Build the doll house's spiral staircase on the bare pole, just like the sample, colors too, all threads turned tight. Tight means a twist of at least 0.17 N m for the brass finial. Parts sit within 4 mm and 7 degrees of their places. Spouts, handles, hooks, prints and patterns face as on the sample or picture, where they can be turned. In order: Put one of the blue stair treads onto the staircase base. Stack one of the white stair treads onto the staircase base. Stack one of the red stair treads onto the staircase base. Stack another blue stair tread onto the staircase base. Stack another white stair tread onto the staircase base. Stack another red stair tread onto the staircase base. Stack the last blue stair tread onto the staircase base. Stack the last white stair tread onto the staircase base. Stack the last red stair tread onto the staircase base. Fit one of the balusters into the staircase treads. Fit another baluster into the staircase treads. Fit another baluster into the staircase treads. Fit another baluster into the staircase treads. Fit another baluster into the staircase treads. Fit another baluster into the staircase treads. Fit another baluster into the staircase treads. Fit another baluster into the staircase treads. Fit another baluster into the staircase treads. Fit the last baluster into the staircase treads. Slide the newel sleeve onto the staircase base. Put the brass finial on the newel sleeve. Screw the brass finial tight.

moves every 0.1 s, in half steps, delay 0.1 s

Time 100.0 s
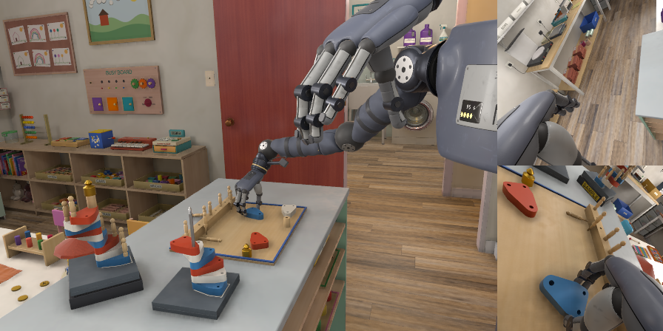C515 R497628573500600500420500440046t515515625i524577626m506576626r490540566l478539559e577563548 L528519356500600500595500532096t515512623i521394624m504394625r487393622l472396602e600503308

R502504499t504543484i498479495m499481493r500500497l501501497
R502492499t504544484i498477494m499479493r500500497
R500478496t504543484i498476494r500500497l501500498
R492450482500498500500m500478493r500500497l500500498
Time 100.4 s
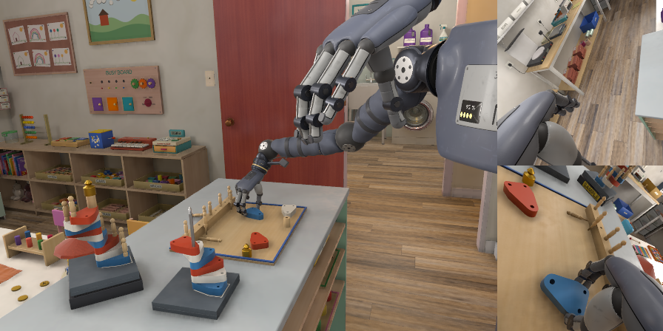C515 R497628573500600500420500440044t515518624i524577625m506576625r490540562l479540556e577563548 L528519357500600500595500532096t515512623i521394624m504394625r487393622l472396602e600503308

R485428465500494500500r500500497l500500498
R479418446500492500500
R476418432500490500500r500501497l500501498
R471422426500488500500
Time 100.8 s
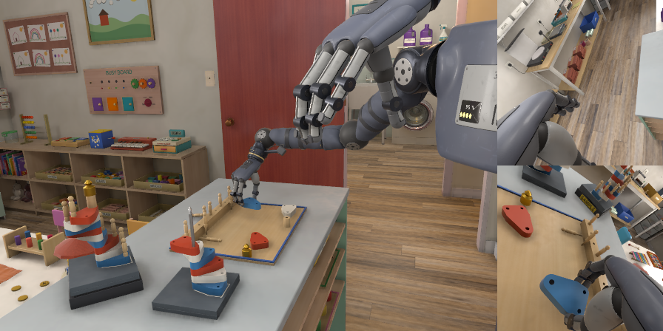C515 R494615567500600500422500437044t515518625i524577625m507576625r490540559l479540554e581562550 L528519357500600500595500532096t515512623i521394624m504394625r487393622l472396602e600503308

R467424423498488501500
R469424422498488501500r499501499l500501498
R472426423499488498500
R470424424500488500500
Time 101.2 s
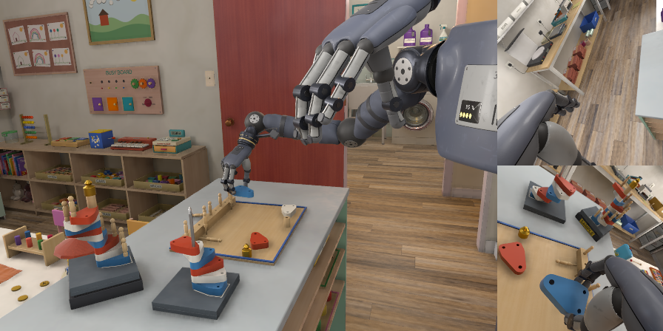C515 R488599550500600501428500430044t515518625i524577625m507576625r490541557l478541552e579560551 L527519357500600500595500532096t515512623i521394624m504394625r487393622l472396602e600503308

R469424422498488501500r500502499
R469426422498488501500
R468430420498488501500
R466438415498486501500
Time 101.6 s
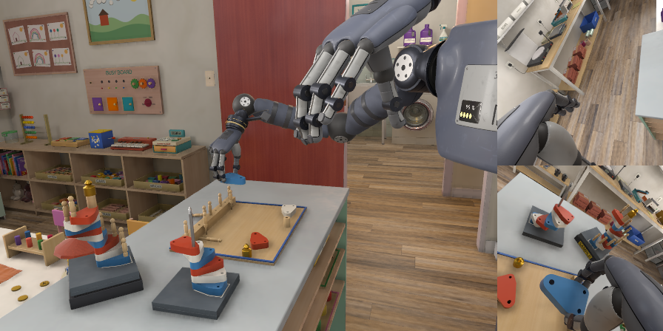C515 R481582533500600501435500424043t515518625i524577625m507576625r490543556l478542551e570555550 L528519357500600500595500532096t515512623i521394624m504394625r487393622l472396602e600503308

R464450409500486500500
R461470403500486500500
R459486398498484501500
R458496396498484501500
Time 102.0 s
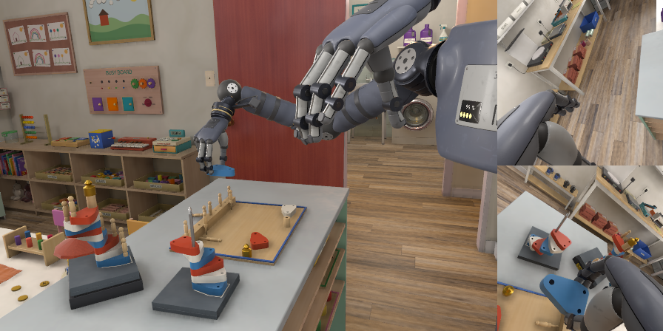C515 R472572511500600501444501417043t515518625i524577625m507576625r490543556l478542551e554552541 L528519357500600500595500532096t515512623i521394624m504394625r487393622l472396602e600503308

R458500396498484501500
R458500396500484500500
R460500395500484500500
R460498395499484503500
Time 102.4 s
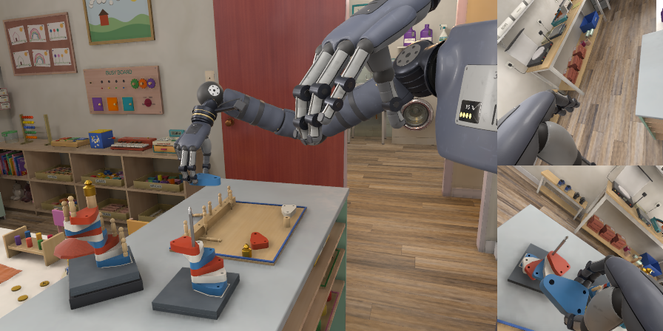C515 R463572489500600501455501411043t515518625i524577625m507576625r490543556l478542551e541551526 L528519357500600500595500532096t515512623i521394624m504394625r487393622l472396602e600502308

R461500397499484503500t505543483
R461500403500486500500
R466498415500488500500
R476498438499490503500
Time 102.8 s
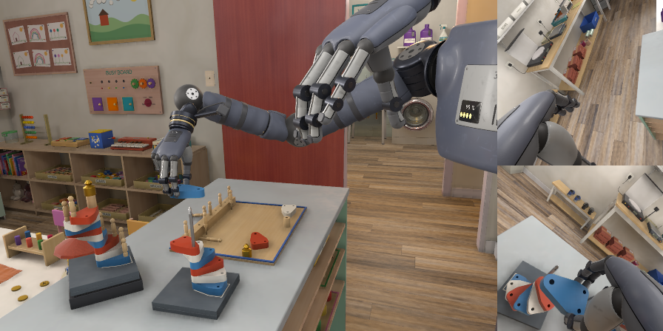C515 R456572470500600500464500407043t516518624i524577625m507576625r490543556l478542551e533548513 L528519357500600500595500532096t515512623i521394624m504394625r487393622l472396602e600503308

R486500462499494503500
R494500485
R498498496
hold
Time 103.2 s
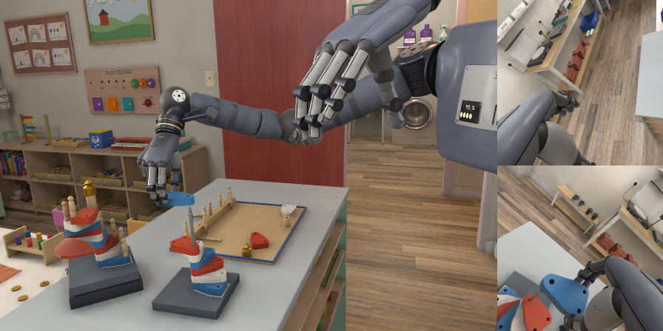C515 R452572460500600500469500405043t516518624i524577625m507576625r490543556l478542551e529545505 L528519357500600500595500532096t515512623i521394624m504394625r487393622l472396602e600503308

hold
R501506502
R502512504
R502518504500502500500
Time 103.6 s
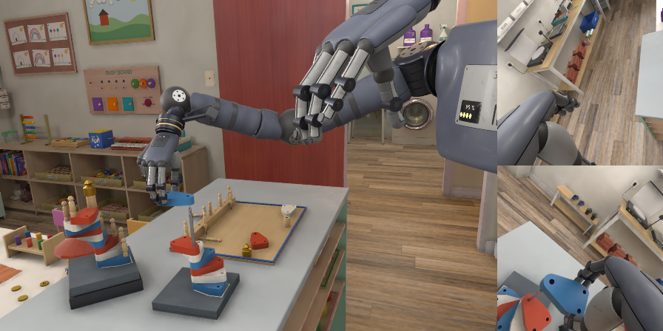C515 R452572460499600500469500405043t516518624i524577625m507576625r490543556l478542551e529545505 L528519357500600500595500532096t515512623i521394624m504394625r487393622l472396602e600503308

R501518502
R501520502
R498520501
R498520501
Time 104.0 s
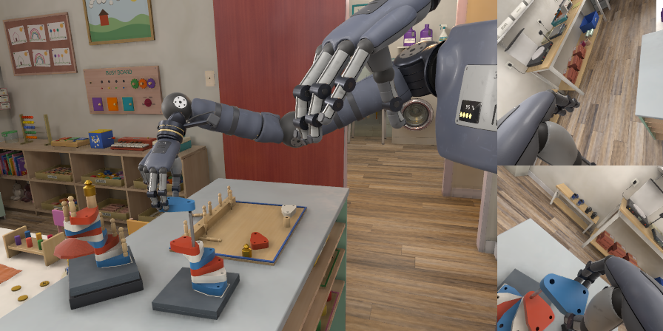C515 R452576461499600500468500405043t516518624i524577625m507576625r490543556l478542551e530547506 L528519357500600500595500532096t515512623i521394624m504394625r487393622l472396602e600503308

R500518500
R500512500
hold
hold
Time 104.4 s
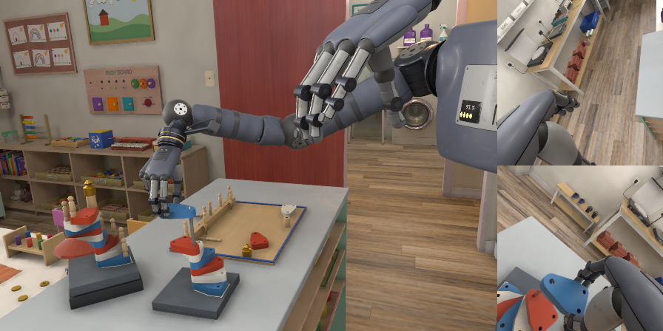C515 R452580461499600500468500405043t516518624i524577625m507576625r490543556l478542551e530549505 L528519357500600500595500532096t515512623i521394624m504394625r487393622l472396602e600503308

hold
R498508501
R500520500
R500540500500498500500
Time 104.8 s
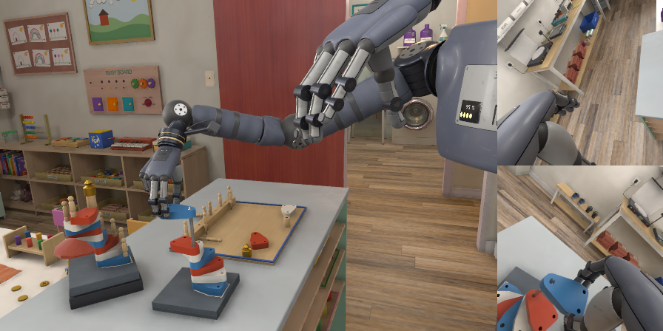C515 R452581461499600500468500405043t516518624i524577625m507576625r490543556l478542551e531549505 L528519357500600500595500532096t515512623i521394624m504394625r487393622l472396602e600503308

R499554498
R499560498
R500558500500498500500
R500546500
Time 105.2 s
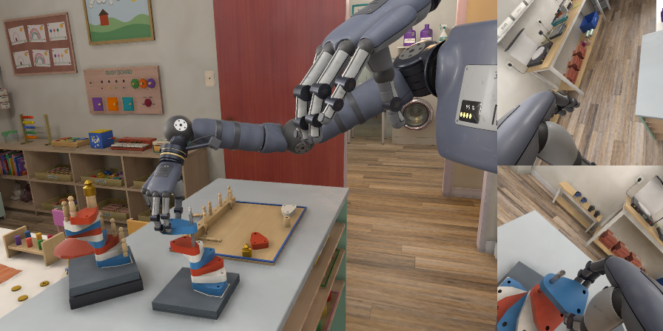C515 R452591461500600500469500405043t516518624i524577625m507576625r490543556l478542551e532552504 L528519357500600500595500532096t515512623i521394624m504394625r487393622l472396602e600503308

R500530500t503534489i498482496m498483495
R500516500t501512498i499494499m499494499
R500508500t500499500i500501500m500501500
Rt500498500i500502500m501502500
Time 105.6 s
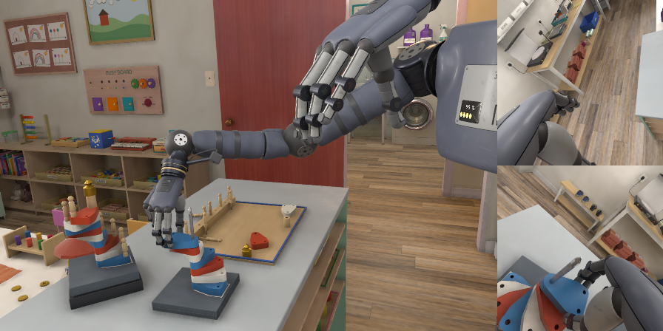C515 R452598461500600500470500405044t517517624i524577625m506576625r490543556l478542551e532553503 L528519357500600500595500532096t515512623i521394624m504394625r487393622l472396602e600503308

Rt500498500i500503500m501503500
Rt500497500i500504500m501504500
Rt499489499i500509500m500510500r500498504l500498504
R502500499t499492500i500506500m499507500r500499503l500499503
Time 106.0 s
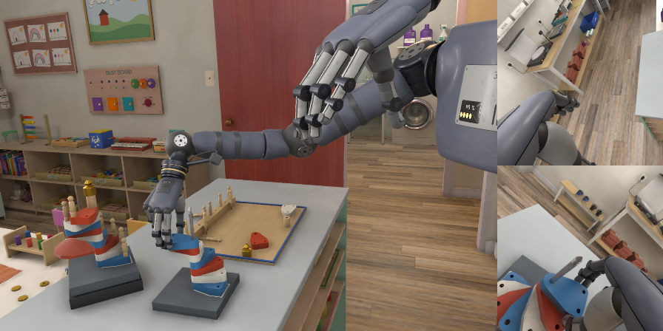C515 R452598461500600500470500405053t517514625i524582625m508581625r490543556l478542551e532553503 L528519357500600500595500532096t515512623i521394624m504394625r487393622l472396602e600503308

Rt499496500i500502500m499503500r500498507l501498506
R500498500r500499504l500499503
R500488500r500500504l500500503
R503476503r500500502l500500502
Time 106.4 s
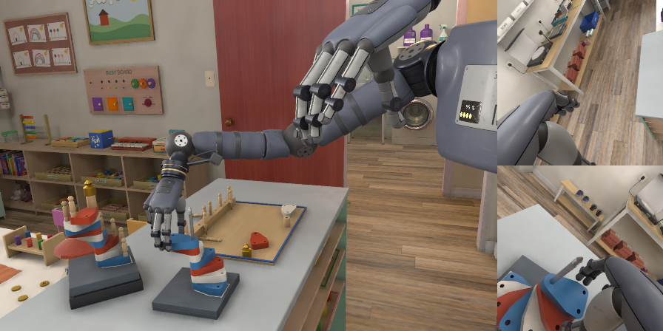C515 R452598461500600500470500405064t516507624i524586625m507586625r490541562l478539556e532553503 L528519357500600500595500532096t515512623i521394624m504394625r487393622l472396602e600503308

R511458517500506500500r500500502
R524448536500512500500r500500502
R540458559500520500500t500501500r500500502l501500501
R552476576498528501500r500499501
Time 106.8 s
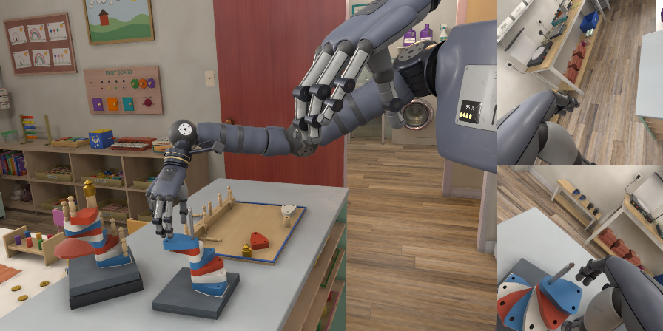C515 R454590464499600500466500406063t515508624i524586625m507586625r490541565l478539558e535555508 L527519356500600500595500532096t515512623i521394624m504394625r487393622l472396602e600503308

R559490588499530498500r500499501
R562496591499532498500l500500501
R562500591500532500500
R562500591500532500500
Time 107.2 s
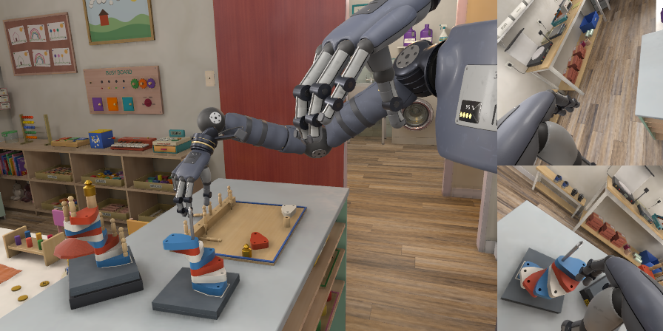C515 R468587484499600500443499418062t516508624i524586625m507586625r490540566l479539559e554562532 L528519357500600500595500532096t515512623i521394624m504394625r487393622l472396602e600503308

R562500591499532498500
R563500593499534498500e586500564
R563502593501534497500
R562502591501532497500
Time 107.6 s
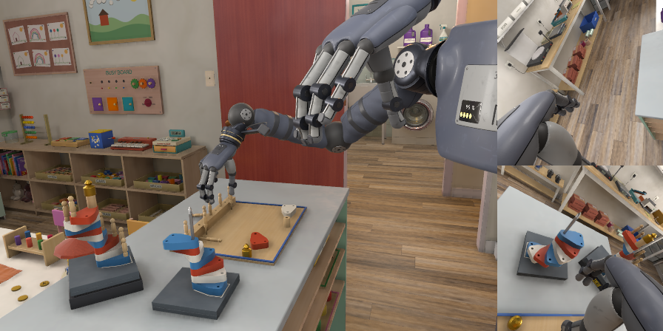C515 R481587504499600499425499434062t516508624i524586625m507586625r490540566l479539560e573562547 L528519357500600500595500532096t515512623i521394624m504394625r487393622l472396602e600503308

R562500591502532499500
R562502591500532500500
R563504593499532498500e585518505
R561504593501534497500e578520495
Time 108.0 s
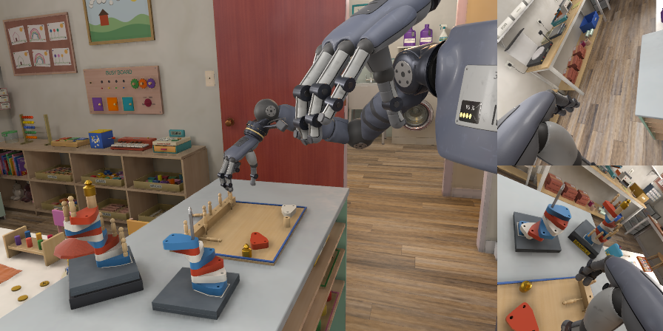C515 R495587524499600499411498454062t516508624i524586625m507586625r490540566l479539560e592563552 L528519357500600500595500532096t515512623i521394624m504394625r487393622l472396602e600503308

R561510593501534497500
R562522591501532497500
R560540585501530497500
R556554581501528497500
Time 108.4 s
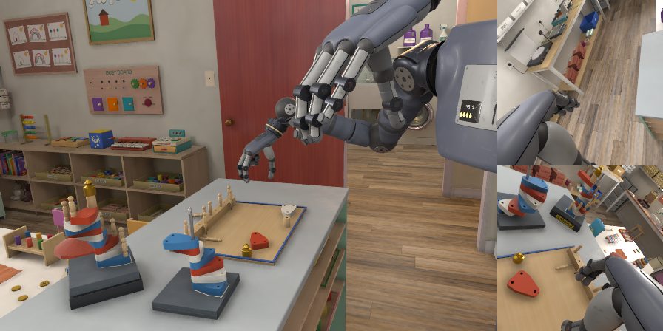C515 R506589541499600500403499474062t516508624i524586625m507586625r490540566l479539560e604566550 L528519357500600500595500532096t515512623i521394624m504394625r487393622l472396602e600502308

R552564578500528500500
R548568573500526500500
R548572571502526499500
R548572571502526499500
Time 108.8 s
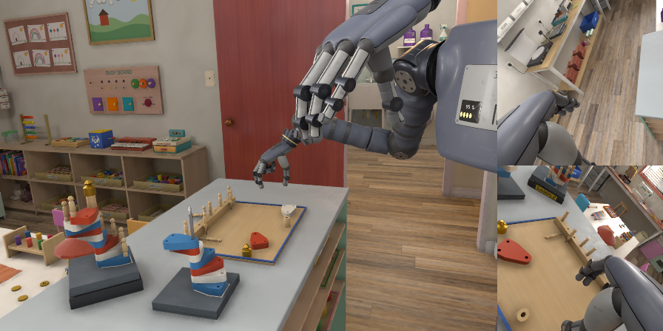C515 R519603559499600500400499497062t516508624i524586625m507586625r490540566l479539560e619571543 L528519357500600500595500532096t515512623i521394624m504394625r487393622l472396602e600502308

R549570568500524500500
R545564566500522500500
R534550549502518499500
R522532532502512499500
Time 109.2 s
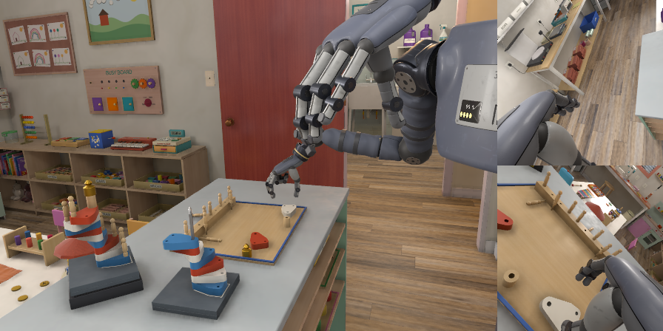C515 R528616572500600500401500512062t516508624i524586625m507586625r490540566l479539560e624573539 L528519357500600500595500532096t515512623i521394624m504394625r487393622l472396602e600502308

R511514515500506500500
R502504506500502500500
R500500500
hold
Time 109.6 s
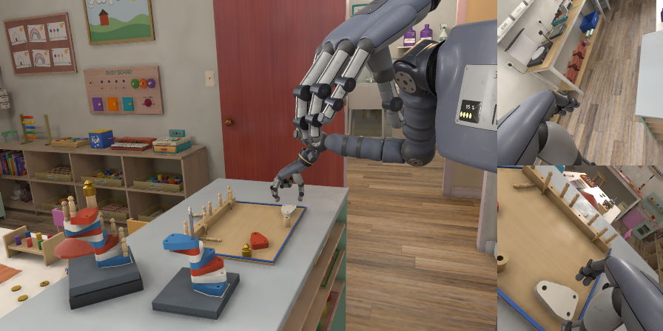C515 R531621577500600500402500518062t516508624i524586625m507586625r490540566l479539560e625574537 L528519357500600500595500532096t515512623i521394624m504394625r487393622l472396602e600502308

R499502498
R499514498
R497526499
R497532499
R499530498t499504500i500496500m500496500
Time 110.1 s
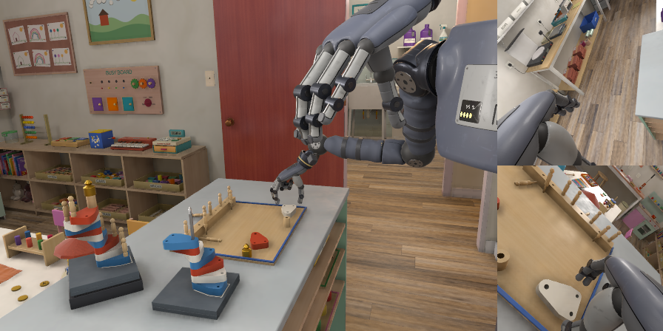C515 R530624577500600500402500518062t516508624i524586625m507586625r490540566l479539560e624575536 L528519357500600500595500532096t515512623i521394624m504394625r487393622l472396602e600502308

R502526499t499512500i500488500m500488500
R500518500i500488500m500488500
Rt500511500i500488500m500488500
Rt501506499i499497499m500498499
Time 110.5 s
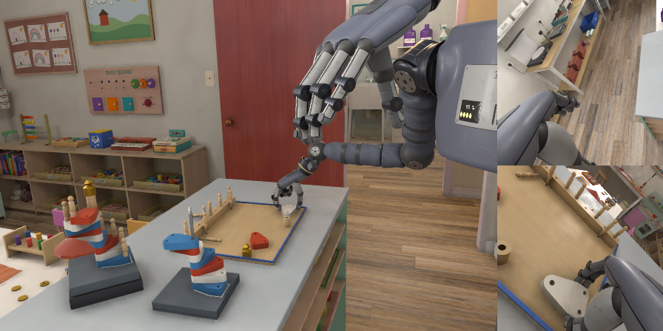C515 R530629577500600500402500518047t515515625i524577626m507577625r490540566l479539560e623576535 L528519357500600500595500532096t515512623i521394624m504394625r487393622l472396602e600502308

R502504499t502524495i498490498m499491497r500500497l500500498
Rt504540487i498482495m499484493
R502500499t505543485i498479495m499481493r500500497l501500497
R500492500t505544484i498476494m499479493r500500497
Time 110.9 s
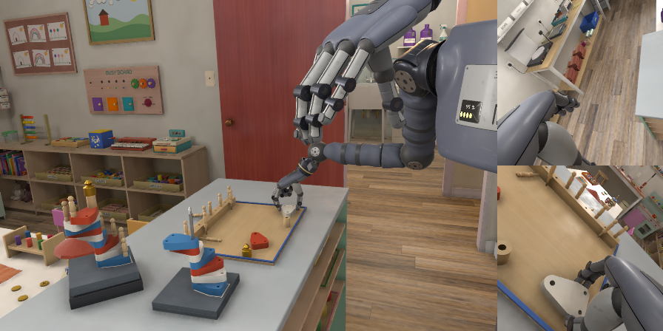C515 R530629576500600500402500518044t514517624i524576625m506576625r490540564l478539558e623576535 L528519357500600500595500532096t515512623i521394624m504394625r487393622l472396602e600502308

R497476497m499478493r500500497l501501498
R489450485500494500500r500500497l501500498
R481430471500490500500r500500497l500500498
R470422454500484500500
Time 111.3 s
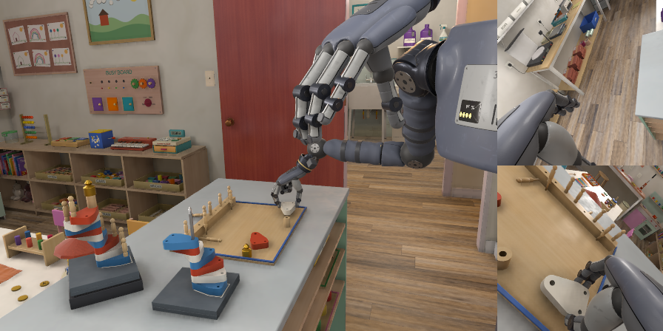C515 R529622574500600500401500515043t514517624i524576625m506576625r490540561l479540555e624574538 L528519357500600500595500532096t515512623i521394624m504394625r487393622l472396602e600502308

R461422443500480500500r500501497l500500498
R457424435500476500500
R455426434500476500500l500501498
R454428433499476498500
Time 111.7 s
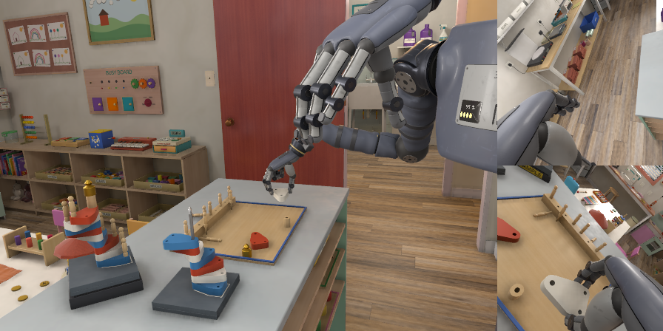C515 R522607564500600500400500503043t514517624i524576625m506576625r490540558l479540553e621572542 L528519357500600500595500532096t515512623i521394624m504394625r487393622l472396602e600502308

R454428433499476498500r499501499
R454426433498476501500
R456426432498476501500r500501499l500501499
R456426432498474501500
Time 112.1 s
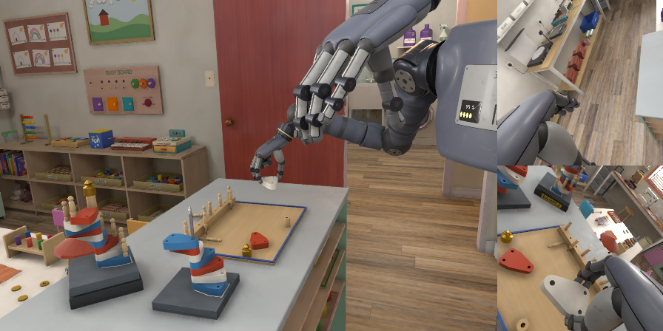C515 R512592549500600500401500485043t514517624i524576625m506576625r490541557l478541552e610567549 L528519357500600500595500532096t515512623i521394624m504394625r487393622l472396602e600502308

R454430433500474500500
R451436430500474500500r499502499
R448446424498474501500
R445464417498470501500
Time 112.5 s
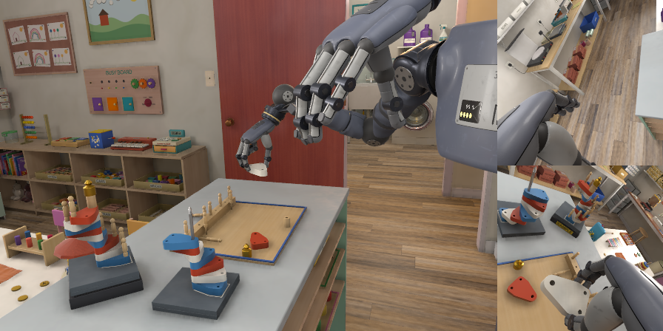C515 R502577534500600501406501466043t514517624i524576625m506576625r490542556l478542551e596559555 L528519357500600500595500532096t515512623i521394624m504394625r487393622l472396602e600502308

R441480412498468501500
R440492410498468501500e417462498
R440498410499468503500e416472486
R438500411499468503500e413486469
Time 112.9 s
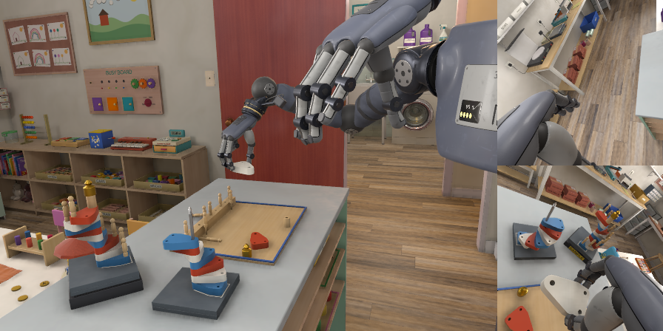C515 R490571516501600500416501446043t514517624i524576625m506576625r489543555l478542551e578550557 L528519357500600500595500532096t515512623i521394624m504394625r487393622l472396602e600503308

R438500411498468501500e411506449
R439500407498468501500
R438500405498468501500
R439500407499468503500
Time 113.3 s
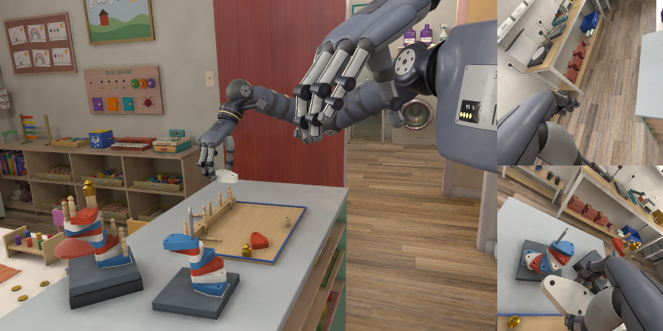C515 R477571497501600500431501427043t514517624i524576625m506576625r489543555l478542551e559549547 L528519357500600500595500532096t515512623i521394624m504394625r487393622l472396602e600502308

R439500408499466503500
R439498408499466503500
R440498410498468501500
R445498417500470500500
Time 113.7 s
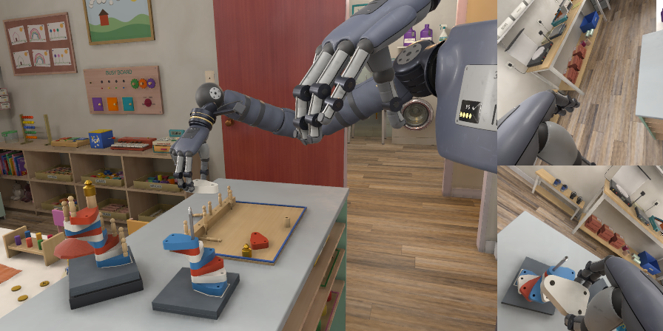C515 R462571475500600500454500411043t514517624i524576625m506576625r489543555l478542551e537549523 L528519357500600500595500532096t515512623i521394624m504394625r487393622l472396602e600502308

R451498425501474502500
R467500447501482502500
R480500469499490503500
R491498489
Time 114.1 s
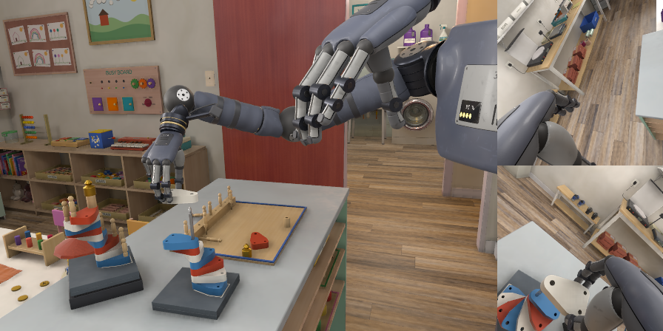C515 R453571462501600500469500405043t514517624i524576625m506576625r489543555l478542551e529544510 L527519356500600500595500532096t515512623i521394624m504394625r487393622l472396602e600502308

R497498497500498500500
R500500500500500500500
hold
hold
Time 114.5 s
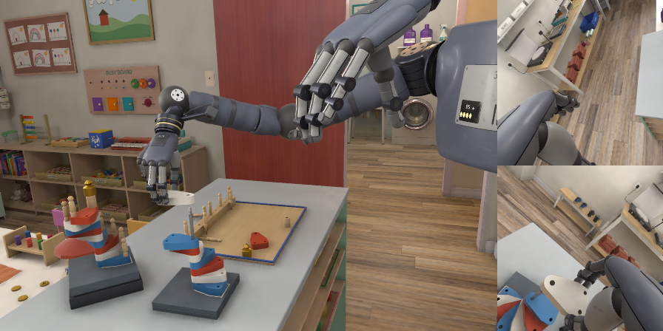C515 R452571460500600500471500404043t514517624i524576625m506576625r489543555l478542551e528542507 L528519357500600500595500532096t515512623i521394624m504394625r487393622l472396602e600502308

R501506502500502500500
R502514504
R500518504500502500500
R499518503
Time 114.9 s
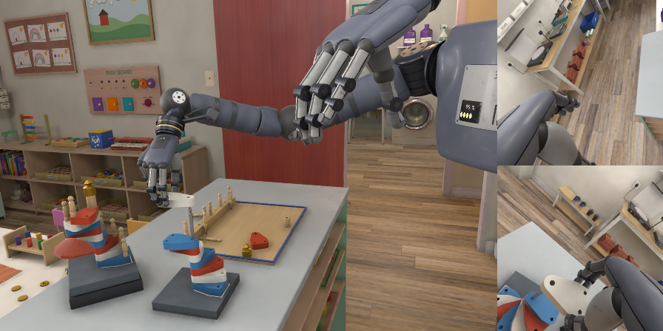C515 R452573460500600500470500405043t514517624i524576625m506576625r489543555l478542551e529544508 L528519357500600500595500532096t515512623i521394624m504394625r487393622l472396602e600503308

R500520500
R499518498
R500518500
R500518500
